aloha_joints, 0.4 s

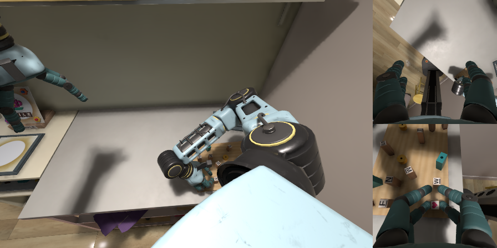R joints 51 57 -98 127 64 -107 -63, 197 -283 855, -39 -48 -78, -78 63 0, 9, tips 19 -13 130, 19 13 130, -19 15 131, -19 -15 131. L joints 122 -5 -106 48 -54 98 -39, 513 -31 1225, 0 0 -100, 0 -100 0, 112, tips 19 66 131, 19 -66 131, -19 -66 131, -19 66 131. Torso joints 763. Base. Camera 106 -59 1460, 44 -48 -76, -74 -68 0
[2.126, -0.080, -1.853, 0.842, -0.949, 1.715, -0.683, 1.00, 0.019, 0.066, 0.131, 0.019, -0.066, 0.131, -0.019, -0.066, 0.131, -0.019, 0.066, 0.131, 0.893, 0.990, -1.714, 2.211, 1.119, -1.865, -1.094, 0.08, 0.019, -0.013, 0.130, 0.019, 0.013, 0.130, -0.019, 0.015, 0.131, -0.019, -0.015, 0.131, 0.763, 0.000, 0.000, 0.000]

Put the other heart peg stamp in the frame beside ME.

[2.126, -0.080, -1.853, 0.842, -0.949, 1.715, -0.683, 1.00, 0.019, 0.066, 0.131, 0.019, -0.066, 0.131, -0.019, -0.066, 0.131, -0.019, 0.066, 0.131, 0.929, 1.071, -1.682, 2.263, 1.161, -1.887, -1.126, 0.12, 0.019, -0.015, 0.131, 0.019, 0.015, 0.131, -0.019, 0.015, 0.131, -0.019, -0.015, 0.131, 0.763, 0.000, 0.000, 0.000]
